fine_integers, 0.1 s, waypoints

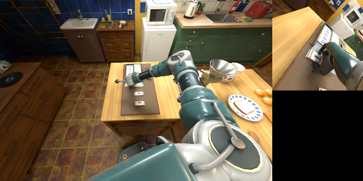R 614 -170 12, 0 0 -100, 95 -32 0, 19, tips 17 24 107, 17 69 107, 7 45 63, -10 42 56, -22 41 51. Base. Head -22 56. Camera 120 -31 682, 52 -21 -83, -38 -93 0
61443,-17001,1173,25482,18316,-54,1851,1656,2368,10652,1701,6930,10728,653,4508,6263,-1046,4209,5638,-2190,4148,5115,0,0,0,-3854,9728

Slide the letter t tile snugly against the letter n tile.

61853,-17231,1205,25501,18289,-114,2156,1657,2210,10656,1701,7179,10734,654,4430,6304,-972,4151,5662,-2119,4073,5198,3,6,8,-3774,9703
